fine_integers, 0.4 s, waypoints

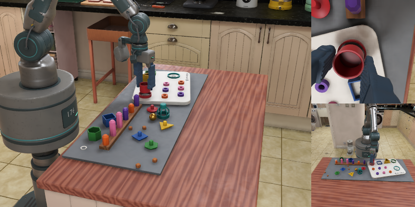R 471 35 76, 0 0 -100, -93 37 0, 43. Base. Camera 858 -1307 669, -21 87 -44, 97 23 0
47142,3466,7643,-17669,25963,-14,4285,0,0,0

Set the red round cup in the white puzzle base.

47240,3513,5748,-17671,25963,4,3800,11,-9,0
